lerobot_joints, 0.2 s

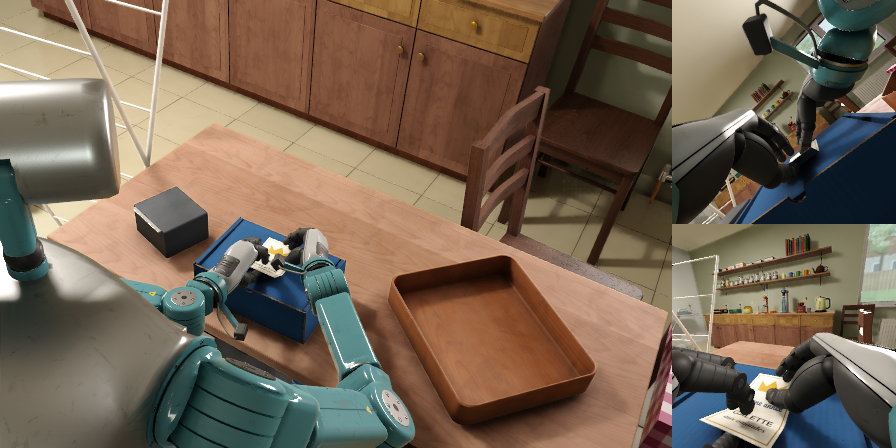R joints 47 23 -55 79 33 -19 63, 622 -18 865, 20 74 -64, 96 -3 26, 23, tips 18 29 124, 21 67 126, 4 67 125. L joints 45 14 -78 95 -44 -75 90, 553 2 873, 72 -2 -70, -70 -2 -72, 12, tips 15 -32 124, 21 -58 124, 4 -59 125. Torso joints 291. Base. Camera -259 -454 1778, 71 27 -65, 42 -90 9
{"right_j1.pos": 47.3, "right_j2.pos": 23.4, "right_j3.pos": -55.1, "right_j4.pos": 79.1, "right_j5.pos": 32.8, "right_j6.pos": -19.5, "right_j7.pos": 62.6, "right_grip.pos": 24, "right_thumb_x.pos": 17.6, "right_thumb_y.pos": 28.5, "right_thumb_z.pos": 124.1, "right_index_x.pos": 21.1, "right_index_y.pos": 66.6, "right_index_z.pos": 125.6, "right_middle_x.pos": 4.5, "right_middle_y.pos": 66.7, "right_middle_z.pos": 125.0, "left_j1.pos": 45.0, "left_j2.pos": 13.8, "left_j3.pos": -78.4, "left_j4.pos": 95.1, "left_j5.pos": -43.6, "left_j6.pos": -75.3, "left_j7.pos": 89.7, "left_grip.pos": 12, "left_thumb_x.pos": 15.0, "left_thumb_y.pos": -32.1, "left_thumb_z.pos": 123.6, "left_index_x.pos": 21.3, "left_index_y.pos": -58.3, "left_index_z.pos": 124.4, "left_middle_x.pos": 4.1, "left_middle_y.pos": -59.3, "left_middle_z.pos": 124.7, "t1.pos": 291.4, "forward.pos": 0.0, "left.pos": 0.0, "turn_left.pos": 0.0}

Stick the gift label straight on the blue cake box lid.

{"right_j1.pos": 47.1, "right_j2.pos": 23.0, "right_j3.pos": -55.5, "right_j4.pos": 78.1, "right_j5.pos": 32.6, "right_j6.pos": -19.5, "right_j7.pos": 62.4, "right_grip.pos": 27, "right_thumb_x.pos": 12.1, "right_thumb_y.pos": 26.0, "right_thumb_z.pos": 124.2, "right_index_x.pos": 21.0, "right_index_y.pos": 66.6, "right_index_z.pos": 125.9, "right_middle_x.pos": 3.6, "right_middle_y.pos": 66.6, "right_middle_z.pos": 125.6, "left_j1.pos": 44.8, "left_j2.pos": 13.9, "left_j3.pos": -78.4, "left_j4.pos": 96.1, "left_j5.pos": -43.6, "left_j6.pos": -75.9, "left_j7.pos": 89.2, "left_grip.pos": 12, "left_thumb_x.pos": 14.9, "left_thumb_y.pos": -33.1, "left_thumb_z.pos": 123.3, "left_index_x.pos": 21.3, "left_index_y.pos": -58.5, "left_index_z.pos": 124.4, "left_middle_x.pos": 4.1, "left_middle_y.pos": -59.5, "left_middle_z.pos": 124.7, "t1.pos": 291.1, "forward.pos": 0.0, "left.pos": 0.2, "turn_left.pos": 0.0}
